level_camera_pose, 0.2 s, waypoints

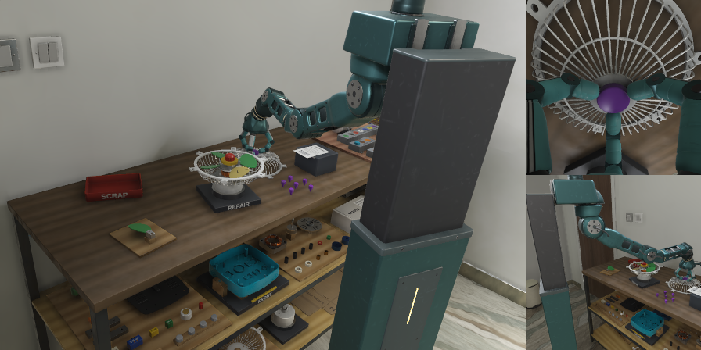R 15 664 1537, 0 100 0, 74 0 -68, 35, tips 0 -26 136, 22 13 136, -22 13 136. Base. Camera 1530, 3 44 90, 100 -7 0
R504666634500600500574500432035t500500500i500500500m500500500 B500500500

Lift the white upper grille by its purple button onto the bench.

R504666634500600500574500432045t500495500i504503500m496503500
